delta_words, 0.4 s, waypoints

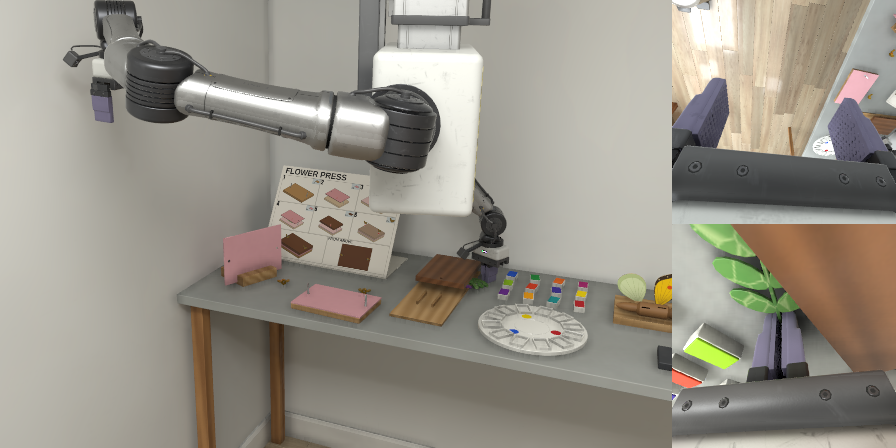R 456 760 1892, 3 100 2, -62 0 78, 3. L -421 214 1388, -3 100 7, 40 -5 92, 94. Base. Camera 774, 0 30 95, 100 -1 0

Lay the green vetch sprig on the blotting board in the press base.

R up 3 ccw 4 close 3 L right 0 B500500500
